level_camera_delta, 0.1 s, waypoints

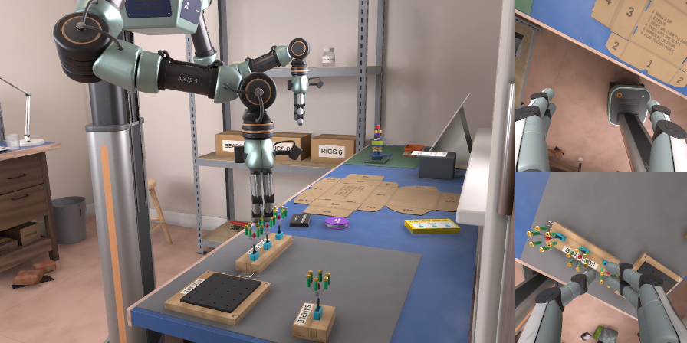R -3 278 869, 0 100 0, 15 0 -99, 14, tips 0 -16 145, 12 15 147, -12 15 147. L 141 180 1608, 0 100 0, -6 0 -100, 126, tips 0 75 145, 12 -74 147, -12 -74 147. Base. Camera 389, -1 22 98, 100 3 0

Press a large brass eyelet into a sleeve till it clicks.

R501495497502493501528t500487500i500514500m500514500 L500500500500500500500 B500500500
